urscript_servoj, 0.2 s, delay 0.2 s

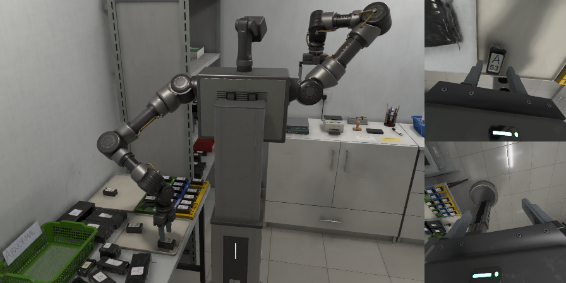R joints -17 136 55 132 -73 50 170, 338 -307 1389, 0 0 -100, 0 -100 0, 110. L joints -43 47 -90 109 64 -39 -61, -178 299 822, 0 0 -100, 99 -16 0, 52. Torso joints 906. Base. Camera -1336 -99 1729, 91 15 -37, 16 -99 -1
servoj([-0.2896, 2.3823, 0.9608, 2.3050, -1.2758, 0.8767, 2.9659]) # right
rq_move(0) # right
servoj([-0.7592, 0.8289, -1.5777, 1.9028, 1.1153, -0.6865, -1.0690]) # left
rq_move(134) # left
set_torso([0.906])
set_base([0.000, 0.000, 0.0000])

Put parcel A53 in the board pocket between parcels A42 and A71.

servoj([-0.7185, 0.8033, -1.5650, 1.8201, 1.0234, -0.6970, -0.9912]) # left
set_base([0.000, 0.000, -0.0003])
